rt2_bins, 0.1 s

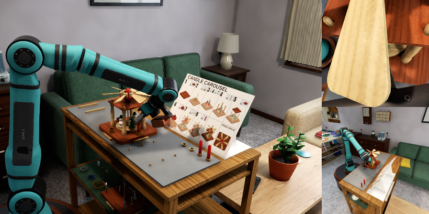R 555 -103 111, -20 61 -77, 95 32 0, 13. Base. Camera -205 -1133 675, 61 70 -36, 77 -64 4

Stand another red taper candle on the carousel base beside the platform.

0 128 128 126 128 128 128 239 128 128 128
